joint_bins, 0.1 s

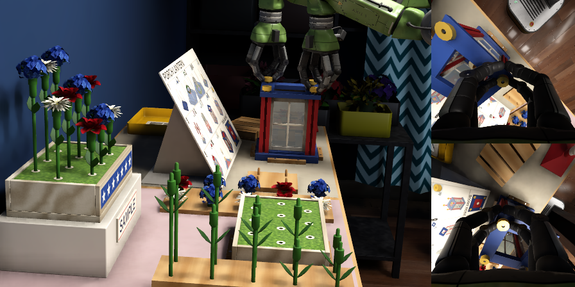R joints -14 28 47 25 133 124 -55, 632 -75 201, 3 -6 -100, -91 -42 0, 0, tips 19 -9 143, 18 7 142, -18 17 146, -18 -18 147. L joints -18 -9 72 48 124 148 93, 491 51 202, -4 -5 -100, -69 72 0, 0, tips 18 9 144, 18 -5 143, -18 -17 146, -18 17 146. Torso joints 841. Base. Camera 608 1901 537, 8 -96 -26, -100 -9 3

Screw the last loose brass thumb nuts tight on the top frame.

128 130 122 133 123 136 167 0 128 128 128 128 128 128 128 128 128 128 128 128 128 125 137 118 129 123 87 28 128 128 128 128 128 128 128 128 128 128 128 128 128 128 128 128
